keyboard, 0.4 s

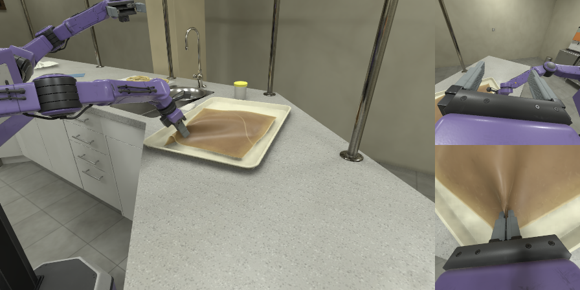R -135 429 941, 37 88 28, 62 -1 -79, 6. L -315 -7 1048, 57 7 -82, -82 12 -56, 94. Camera 465, 0 46 89, 100 1 0

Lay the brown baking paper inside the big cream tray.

R> f11 z54
